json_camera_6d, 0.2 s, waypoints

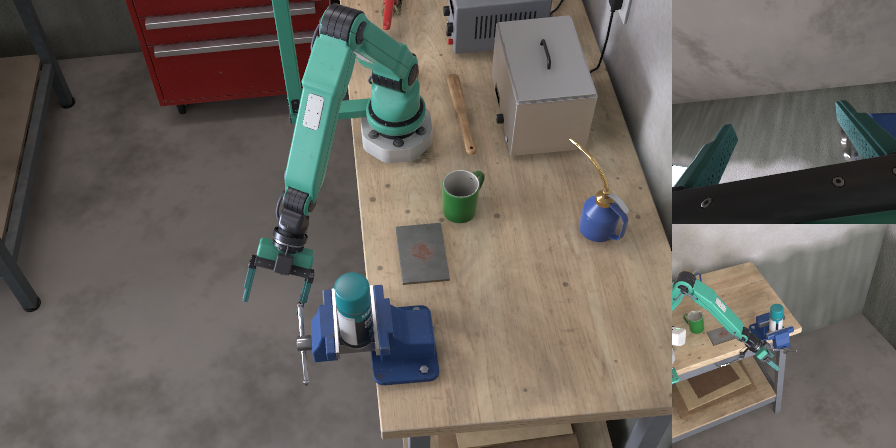R -127 157 1774, -25 93 27, 97 24 8, 100. Camera 1564, -7 -60 -80
{"arm": {"position": [-0.127, 0.157, 1.774], "rotation": [-0.003, -0.285, 0.959, 0.967, 0.242, 0.075], "gripper": 0.100}}

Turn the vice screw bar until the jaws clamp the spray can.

{"arm": {"position": [-0.124, 0.158, 1.711], "rotation": [-0.013, -0.396, 0.918, 0.984, 0.158, 0.082], "gripper": 0.100}}
